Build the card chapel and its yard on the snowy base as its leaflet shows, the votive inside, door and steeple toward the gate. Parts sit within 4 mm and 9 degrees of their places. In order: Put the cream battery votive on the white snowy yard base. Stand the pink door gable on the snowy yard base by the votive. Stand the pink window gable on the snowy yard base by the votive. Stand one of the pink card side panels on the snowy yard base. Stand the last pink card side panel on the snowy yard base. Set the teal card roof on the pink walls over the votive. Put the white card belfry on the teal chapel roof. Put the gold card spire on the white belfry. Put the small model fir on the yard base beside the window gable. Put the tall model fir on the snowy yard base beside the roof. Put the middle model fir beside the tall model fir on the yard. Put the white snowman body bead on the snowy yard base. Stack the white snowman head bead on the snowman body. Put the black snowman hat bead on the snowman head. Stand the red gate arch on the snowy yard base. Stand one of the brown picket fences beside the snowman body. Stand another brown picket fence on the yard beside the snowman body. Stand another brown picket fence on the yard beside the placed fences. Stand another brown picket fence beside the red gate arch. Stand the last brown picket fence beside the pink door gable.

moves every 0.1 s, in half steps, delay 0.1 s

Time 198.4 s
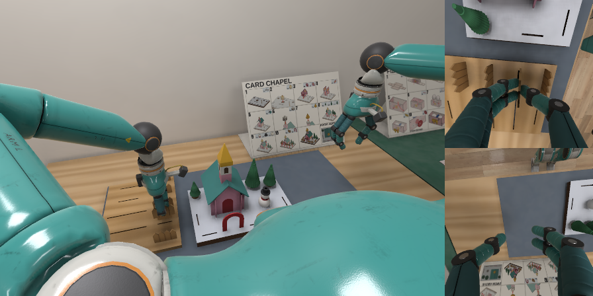C535 R589601400501600500402501479042t500470645i512529647m488529647e646540352 L454629365499600502529502404000t500508645i512494646m488493646e414530318

L566444481500474500500e531456508
L584450475500468500500
L594456471500464500500
L596464470500460500500
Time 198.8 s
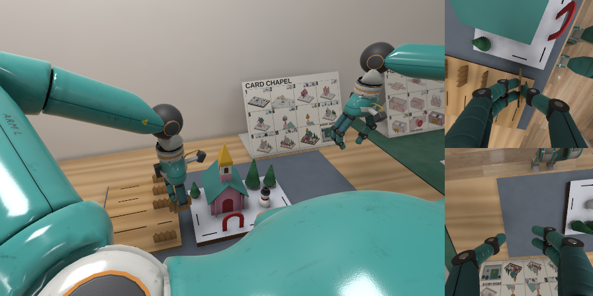C535 R589601400501600500402501479042t500470645i512529647m488529647e646540352 L470617361499600502548502413000t500508645i512494646m488493646e420521318

L599468473500458500500e570460532
L603470476500456500500e581458532
L604472488500454500500e586466534
L603478501500454500500e590476535
